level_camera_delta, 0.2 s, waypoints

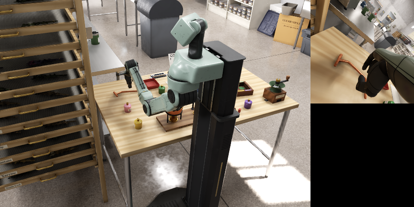R -185 1044 1816, 8 100 5, -25 -3 97, 10, tips 22 36 129, 23 77 130, 8 52 90, -14 49 80. Base. Camera 1133, 0 55 83, 100 -1 0

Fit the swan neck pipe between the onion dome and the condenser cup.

R507525540499508507499t500500500i500500500m500500500r500500499 B500500500
